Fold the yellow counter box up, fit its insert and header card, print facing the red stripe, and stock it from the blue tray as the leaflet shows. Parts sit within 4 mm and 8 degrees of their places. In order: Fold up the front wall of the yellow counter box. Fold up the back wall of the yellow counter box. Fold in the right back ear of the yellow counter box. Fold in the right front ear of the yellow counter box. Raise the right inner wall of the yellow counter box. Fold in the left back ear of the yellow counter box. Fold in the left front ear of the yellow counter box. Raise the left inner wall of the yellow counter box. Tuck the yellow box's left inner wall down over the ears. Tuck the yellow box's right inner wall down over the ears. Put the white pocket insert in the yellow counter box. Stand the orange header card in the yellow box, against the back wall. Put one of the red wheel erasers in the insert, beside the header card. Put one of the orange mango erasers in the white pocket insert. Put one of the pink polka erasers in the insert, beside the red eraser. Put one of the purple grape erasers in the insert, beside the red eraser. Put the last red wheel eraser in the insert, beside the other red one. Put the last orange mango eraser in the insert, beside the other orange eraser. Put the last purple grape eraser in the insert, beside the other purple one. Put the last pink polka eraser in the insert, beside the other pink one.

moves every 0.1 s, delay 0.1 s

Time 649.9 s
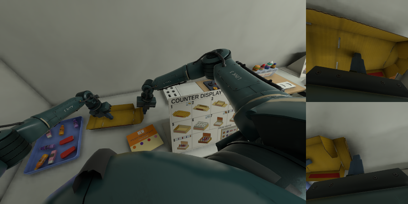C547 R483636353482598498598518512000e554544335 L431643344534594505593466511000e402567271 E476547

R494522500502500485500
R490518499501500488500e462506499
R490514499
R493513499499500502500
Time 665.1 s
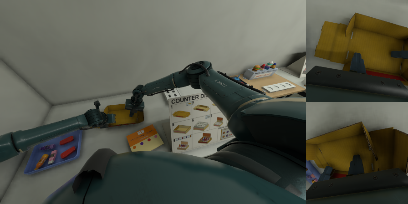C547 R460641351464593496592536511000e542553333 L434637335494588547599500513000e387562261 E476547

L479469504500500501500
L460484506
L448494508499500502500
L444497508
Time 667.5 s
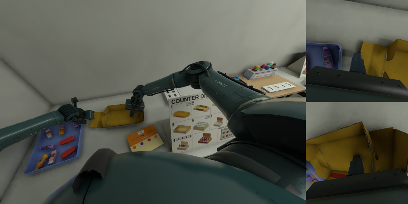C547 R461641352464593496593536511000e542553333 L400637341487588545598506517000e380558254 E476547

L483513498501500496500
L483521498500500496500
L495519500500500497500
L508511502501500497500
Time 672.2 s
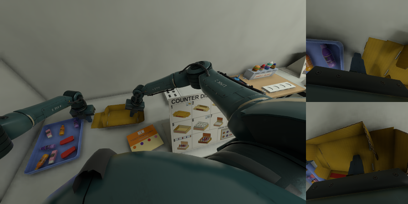C547 R461641352464593497593536511000e542553333 L398644339495600499599505516000e397559271 E476547

L505495502
L505489502
L509483502
L509483502
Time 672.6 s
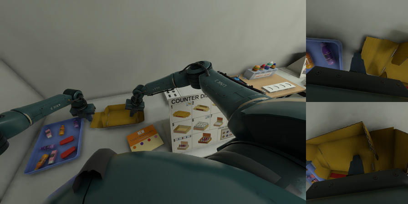C547 R461641352464593496593536511000e542553333 L399640339495600499598505517000e396556271 E476547

L497496500500500497500
L484512498
L484513498500500498500
hold
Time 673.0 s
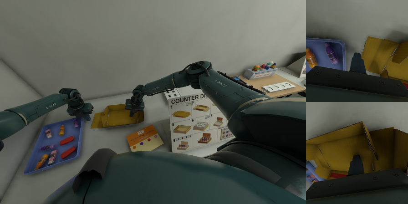C547 R461641352464593496593536511000e542553333 L395641339498600499599502516000e395557270 E476547

hold
hold
L501510501500500499500
L502518501501500498500
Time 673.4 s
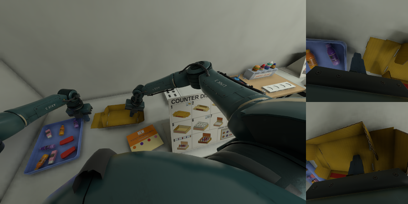C547 R460641352464593496593536511000e542553333 L395642339499600500599501517000e395558270 E476547

L505515501
L506505502
L510505503500500499500
L513505503500501497500
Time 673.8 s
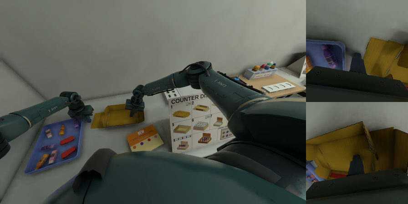C547 R461641352464593497593536511000e542553334 L396644339499600501599501517000e396559270 E476547

L513502503501501493500
L509499502501500489500
L507495501502500484500
L509489502503500481500
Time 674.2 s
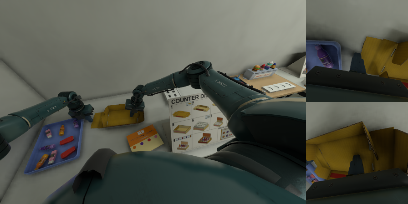C547 R461641352464593496593536511000e542553333 L399643339513599502598487516000e395561269 E476547

L513485503504501478500
L515484503504501478500
L512489503503501485500
hold
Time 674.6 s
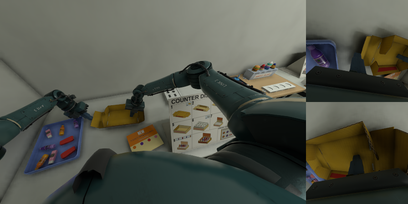C547 R461641352464593496593536511000e542553333 L402637340539592507591461515000e393562266 E476547

hold
hold
L511493502500500497500
L519485504500500496500
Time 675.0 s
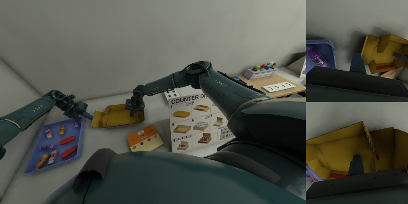C547 R461641352464593496593536511000e542553333 L404635340541591507590458515000e392562266 E476547

L525482505500500497500
L528484506
L530487507e499490503
L528489507501499500500
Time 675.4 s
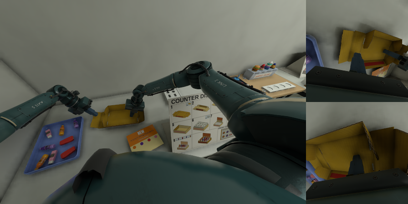C547 R461641352464593496593536511000e542553333 L415628342543590507589456515000e391558266 E476547

L517481506507497501500
L501474504512494502540
L480475499510495501540
L467486495504498500540
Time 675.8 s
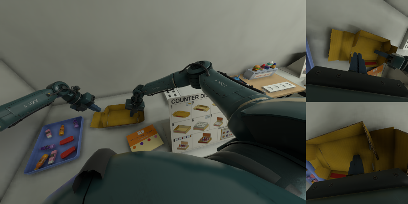C547 R461641352464593496593536511000e542553333 L419620343540589520589457515006e385554262 E476547

L466507495500500500540
L474526497499500500540
L490531499499500500532
L503527502
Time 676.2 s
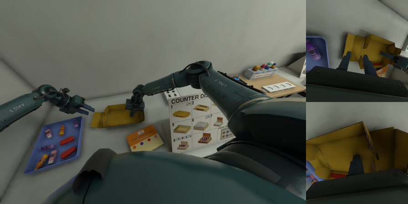C547 R461641352464593496593536511000e542553333 L407626341540589521589456515046e383557257 E476547

L508521503
L507517502500500500500
L504510501
hold
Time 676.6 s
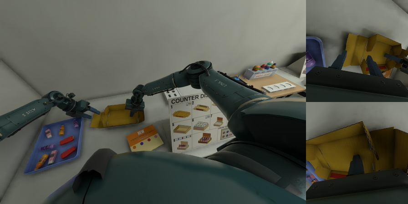C547 R461641352464593496593536511000e542553333 L409633341540589521589456515060e385560259 E476547

hold
hold
L489505500500500500490
L480510498500500500487
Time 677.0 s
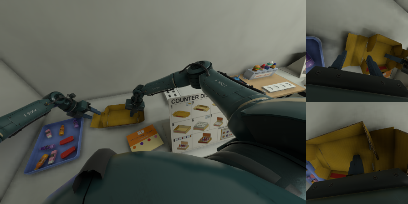C547 R461641352464593496593536511000e542553333 L408633341540589521589456515054e385560259 E476547

L483518498
L494522500
L504516502
L508506503500500500490
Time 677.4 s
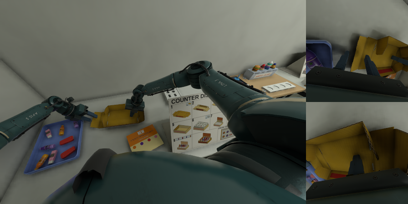C547 R461641352464593496593536511000e542553333 L404640341541589521589456515047e387564259 E476547

L510498503
L510495503500500500488
L507494503
L507495502499500500471
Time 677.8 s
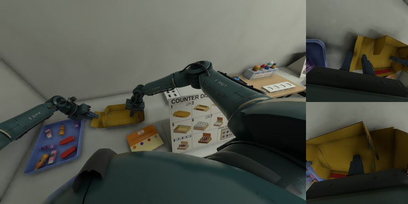C547 R461641352464593496593536511000e542553333 L408638342540589521589456515027e387563260 E476547

L505497502
L504498502
hold
L498500501
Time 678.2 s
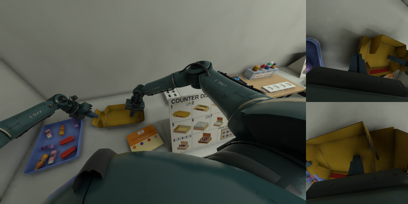C547 R461641352464593496593536511000e542553333 L410637342540589521589457514001e387562260 E476547

hold
hold
L498501501500499500500
hold
hold
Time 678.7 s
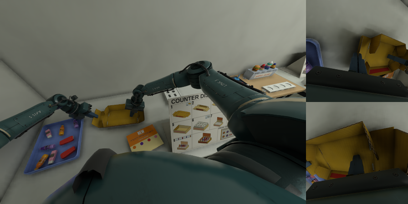C547 R461641352464593496593536511000e542553333 L410637342541589521589456513001e387563260 E476547

L500496501499498504500
L503490502498498508500
L507486503497499512500
L510485504497499515500
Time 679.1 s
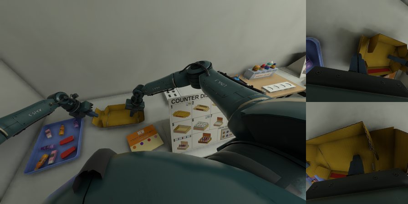C547 R461641352464593497593536511000e542553333 L411633342531593519593466514001e386558261 E476547

L514485504497499517500
L517487505496498518500
L518490506496498519500
L520492506496498520500
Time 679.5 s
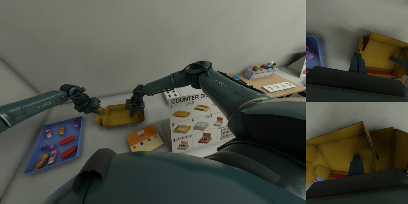C547 R461641352464593497593536511000e542553333 L417628343505599516599492515001e390549268 E476547

L521495506496498521506e532483529
L521498505496498520500
L519500505496498518500
L517502504496499515506
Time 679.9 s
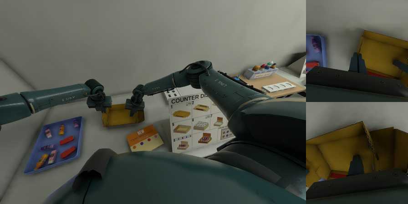C547 R461641352464593497593536511000e542553333 L425627344476596511596522515002e404544278 E476547

L511501504498499509500
hold
L502500502500499500500
hold
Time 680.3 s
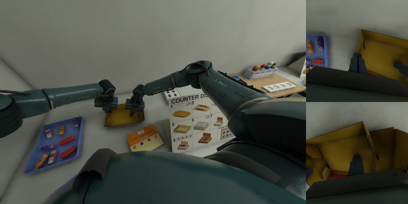C547 R461641352464593497593536511000e542553333 L427627345467594509594531515002e409545281 E476547

hold
L500501501500500500500
hold
hold
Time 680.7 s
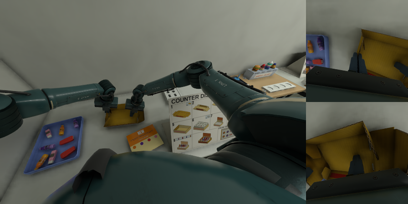C547 R461641352464593497593536511000e542553333 L427627344467594509594532515002e409545281 E476547

hold
L500501501500500500500
hold
hold
hold
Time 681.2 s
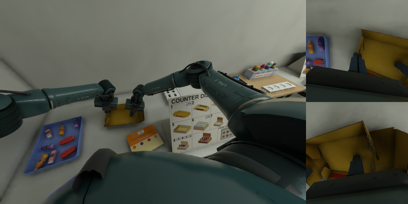C547 R461641352464593497593536511000e542553333 L427627344467594509594532514002e409545281 E476547

hold
L500501501500499500522
hold
hold
hold
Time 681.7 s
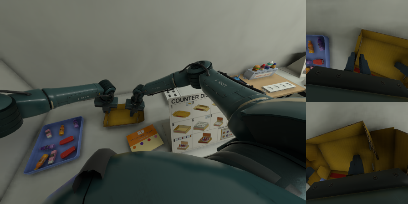C547 R461641352464593497593536511000e542553333 L427627344467594509594532515024e409545281 E476547

hold
hold
L499494501501499495500
L497482501502499487500
R503499499 L494476500503500481506
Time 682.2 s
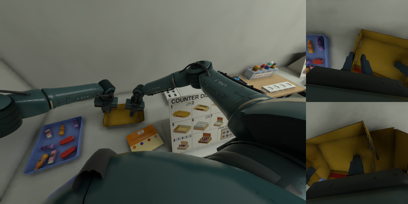C547 R461641352464593497593536511000e542553333 L427625344471595510595527516024e404543279 E476547

R501476501499501497500 L491479499503500479500
R500460503497510496500 L481487497502501476512
R503460503493526492500 L467497493498502472500
R509474501490538488540 L455508490495502471500
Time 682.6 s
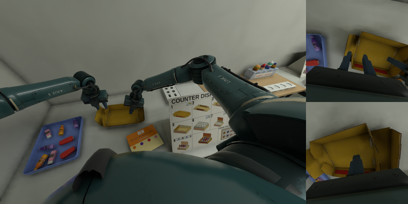C547 R461629352468595497595532500000e543544334 L421617343504599512599494516037e390544268 E476547

R512484502490542488540e492476501 L452514489495502474500
R515491503491543488540 L456520490497501482500
R516494503493544489540 L461526492499501491500
R516497503495545489540 L474532494
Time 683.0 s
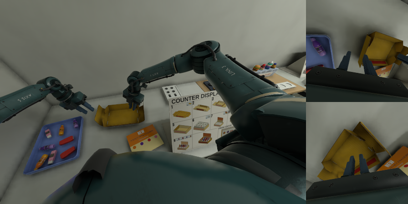C547 R466623352481598498584515448019e541537334 L404622340535593507592464516037e387552263 E476547

R515499503496545489540 L491534498
R512501502498541490540 L501528500
R510503502500534491540 L502514501
R507504501500523494540
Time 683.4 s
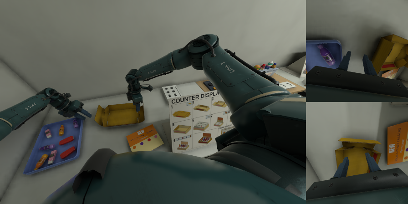C547 R472623353496600500531501405060e537533334 L398636339537593507591462515037e392560266 E476547

R503502501500511498536
hold
R500500500
hold
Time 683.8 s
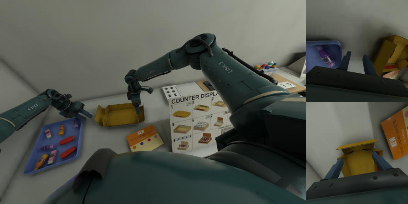C547 R474623354500600500516500401096e536533334 L398636339537593507591462515037e392560266 E476547

hold
hold
R500499499 L501499500
hold
hold
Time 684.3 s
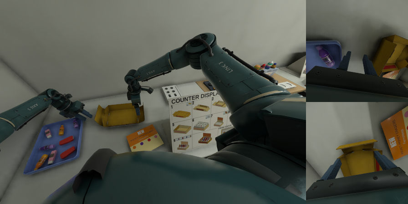C547 R474623354500600500516500401100e536532334 L398635339537593507592463515037e392560266 E476547

hold
R502510499500502500500
R503519498500503500496
R500519498
R495512498500501500482
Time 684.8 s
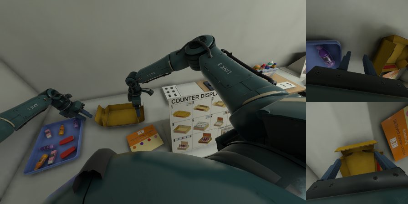C547 R474627353500600500514500401100e536535334 L398635339537593507592463515037e392560266 E476547

R494509498e490505499
R495511498499500500479e490505498 L501501500
R497513498e493507499 L506501502
R498514499500500500486 L510501503
